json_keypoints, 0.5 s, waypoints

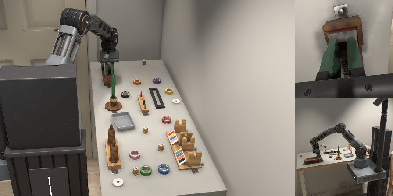R 470 -246 919, -21 0 -98, -2 100 1, 14. Base. Camera -1121 -161 1729, 84 -15 -52, -15 -99 5
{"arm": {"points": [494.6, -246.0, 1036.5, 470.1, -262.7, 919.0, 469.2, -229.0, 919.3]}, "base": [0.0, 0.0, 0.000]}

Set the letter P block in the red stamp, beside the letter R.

{"arm": {"points": [495.3, -245.1, 1036.3, 470.2, -268.6, 919.1, 469.1, -223.0, 919.0]}}
